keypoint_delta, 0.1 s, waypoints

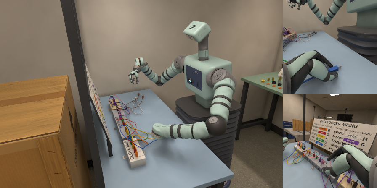R -71 476 1301, 19 77 -61, -82 -21 -53, 14, tips 12 21 105, 13 58 106, 5 37 62. L 153 703 953, 63 75 20, 30 0 -95, 9, tips 14 -24 105, 13 -55 106, 5 -36 62. Base. Camera 1535, -2 40 92, 100 5 0

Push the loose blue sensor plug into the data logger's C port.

R499500500497499499505501503t500500500i500500500m500500500 L500501500499500503502500495t499497500i500504500m500500500 B500500500
